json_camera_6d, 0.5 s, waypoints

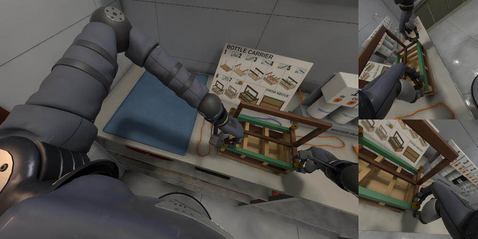R 439 166 502, 0 57 82, 55 -69 48, 19, tips 14 29 124, 24 62 125, 6 63 125, -10 40 62, -21 39 56. L 191 89 555, 0 57 82, -100 -8 6, 18, tips 16 -32 124, 24 -65 125, 6 -64 125, -10 -40 62, -21 -40 56. Base. Head 25 55. Camera 643, 0 -57 -82
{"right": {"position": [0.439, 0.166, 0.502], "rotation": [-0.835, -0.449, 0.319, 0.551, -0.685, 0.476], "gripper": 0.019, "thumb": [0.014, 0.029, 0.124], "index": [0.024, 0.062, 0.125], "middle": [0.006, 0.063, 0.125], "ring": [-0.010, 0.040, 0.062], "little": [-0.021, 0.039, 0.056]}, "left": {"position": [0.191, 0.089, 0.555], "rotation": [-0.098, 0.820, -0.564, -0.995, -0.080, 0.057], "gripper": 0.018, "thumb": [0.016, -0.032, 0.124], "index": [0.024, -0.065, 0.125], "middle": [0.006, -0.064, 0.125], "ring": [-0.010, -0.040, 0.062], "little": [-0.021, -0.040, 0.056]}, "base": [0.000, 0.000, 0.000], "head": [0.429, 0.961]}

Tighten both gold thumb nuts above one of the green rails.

{"right": {"position": [0.439, 0.165, 0.502], "rotation": [-0.584, -0.665, 0.465, 0.812, -0.480, 0.333], "gripper": 0.004, "thumb": [0.017, 0.038, 0.122], "index": [0.023, 0.058, 0.124], "middle": [0.006, 0.060, 0.123], "ring": [-0.010, 0.041, 0.057], "little": [-0.021, 0.040, 0.052]}, "left": {"position": [0.191, 0.090, 0.555], "rotation": [-0.425, 0.747, -0.511, -0.905, -0.352, 0.238], "gripper": 0.003, "thumb": [0.015, -0.043, 0.121], "index": [0.023, -0.060, 0.123], "middle": [0.006, -0.059, 0.123], "ring": [-0.010, -0.041, 0.057], "little": [-0.021, -0.041, 0.052]}, "base": [0.000, 0.000, 0.000], "head": [0.431, 0.959]}
